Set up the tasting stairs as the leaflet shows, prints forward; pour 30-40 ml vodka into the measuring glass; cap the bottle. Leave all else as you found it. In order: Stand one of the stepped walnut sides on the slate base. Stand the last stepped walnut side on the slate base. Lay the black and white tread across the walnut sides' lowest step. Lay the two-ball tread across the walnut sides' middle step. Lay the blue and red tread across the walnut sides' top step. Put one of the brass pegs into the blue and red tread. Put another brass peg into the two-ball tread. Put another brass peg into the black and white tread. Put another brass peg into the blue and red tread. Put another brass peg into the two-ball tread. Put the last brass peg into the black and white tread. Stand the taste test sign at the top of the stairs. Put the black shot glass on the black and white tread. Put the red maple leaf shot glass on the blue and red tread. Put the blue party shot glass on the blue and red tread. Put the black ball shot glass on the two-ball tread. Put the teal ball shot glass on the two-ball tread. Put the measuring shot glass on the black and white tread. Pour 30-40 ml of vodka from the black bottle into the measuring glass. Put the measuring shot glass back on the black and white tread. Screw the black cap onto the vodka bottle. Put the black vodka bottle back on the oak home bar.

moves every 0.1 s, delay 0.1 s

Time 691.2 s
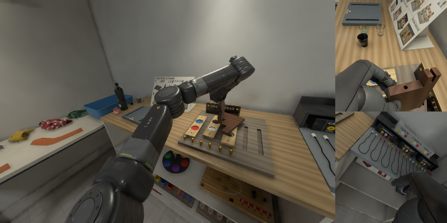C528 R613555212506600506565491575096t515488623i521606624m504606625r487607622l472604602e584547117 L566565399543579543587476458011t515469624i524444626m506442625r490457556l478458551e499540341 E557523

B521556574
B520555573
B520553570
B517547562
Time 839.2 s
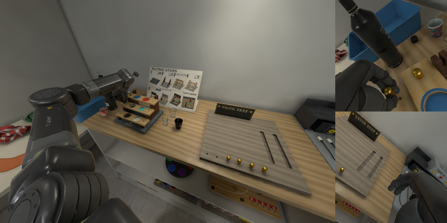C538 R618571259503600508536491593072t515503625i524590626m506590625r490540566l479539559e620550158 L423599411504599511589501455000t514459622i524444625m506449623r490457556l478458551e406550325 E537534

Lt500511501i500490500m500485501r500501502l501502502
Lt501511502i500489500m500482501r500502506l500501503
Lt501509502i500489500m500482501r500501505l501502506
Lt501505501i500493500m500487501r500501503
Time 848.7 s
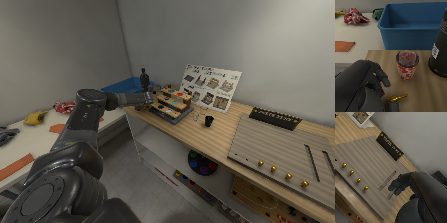C538 R618571259503600508536491593072t515503625i524590626m506590625r490540566l479539559e619550158 L448625430515584552596500472016t517475607i517431607m507456574r490460566l478461559e425557337 E537534

L501513499t498501500
L502511499t496503500e501508500
L503507499
L504505498t494505501
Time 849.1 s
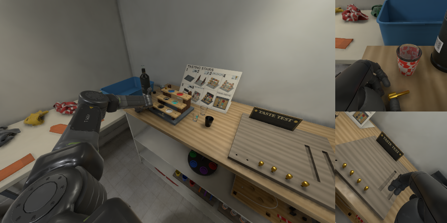C538 R618571259503600508536491593072t515503625i524590626m506590625r490540566l479539559e620550158 L447630431516584552596499472012t521471606i517431607m507456574r490460566l478461559e426559337 E537534

Lt495506501
Li500500501
Lt497507502l501501501
Lt498505501
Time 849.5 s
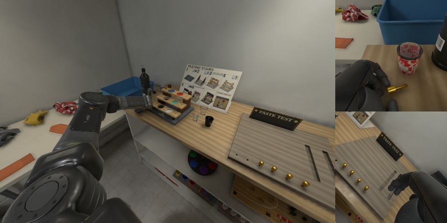C538 R618571259503600508536491593072t515503625i524590626m506590625r490540566l479539559e620550158 L447630431516584552596500472013t517472605i517431607m507456574r490460566l478461559e426560337 E537534

Lt500501500i500502499m500500499r500500499l500500499
Lt500498499i500505498m500500497r500500497l500500497
Ll501500497
Lt500499500i500504499m500500497r500500497l501499497
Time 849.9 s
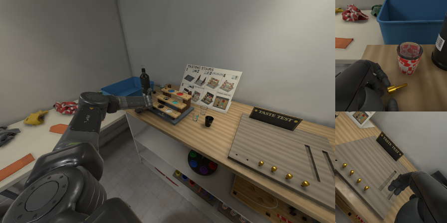C538 R618571259503600508536491593072t515503625i524590626m506590625r490540566l479539559e620550158 L447630430516584552596500471010t517470605i517433607m507456573r490460565l479461559e426560337 E537534

Lt500500501i500503500m500500497r500500497l501499497
Lt500500501i500503500m500500497
Lt500499500i500503500m500500497r500500497l500500498
Lt501499500i501503500m500500497r500499497l500500498
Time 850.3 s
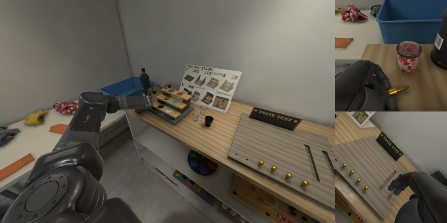C538 R618571259503600508536491593072t515503625i524590626m506590625r490540566l479539559e620550158 L448631430516584552596500471005t517467605i518438606m507456569r490460561l479460555e426560337 E537534

L503500500t501498500m500500497l500500498
Li501503500m500500497r500499497l500499498
L503494500t500497499i500505498m500500497
L502485500m500499498r500499498l500499499
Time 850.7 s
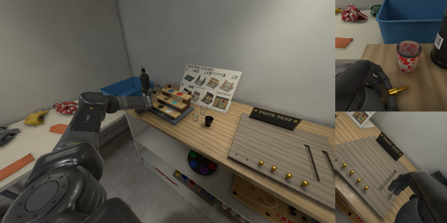C538 R618571259503600508536491593072t515503625i524590626m506590625r490540566l479539559e620550158 L448631430516584552596500471002t518465605i519439607m507456566r490459558l479460553e426560337 E537534

L502471501t501495499i501506498m500499498l500499499
L501460500t501496499i501505499r500499499
L502456500498505502500t501498500i500502500r500498499
L504458501495512505500m500500501r500499500l500500501
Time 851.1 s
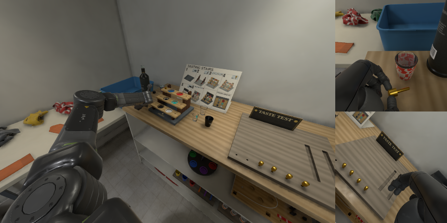C538 R618571259503600508536491593072t515503625i524590626m506590625r490540566l479539559e619550158 L448621430516584552596500471002t517465606i519440607m507455563r490458557l478458551e423557336 E537534

L506466503492519509500m500500502r500500501
L507477504490523511500r500501502e498489499
L507486505489525511500m500500502l501501501e501490499
L508489505489525511500
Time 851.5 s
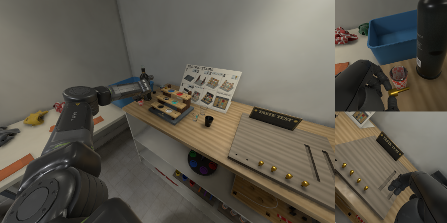C538 R618571259503600508536491593072t515503625i524590626m506590625r490540566l479539559e620550158 L450607431517591538586506449003t518466606i518440607m507455564r490458557l478458552e420552334 E537534

L509490504490526512500
L509493503491525512500
L509493503492525513500
L510493503493525514500
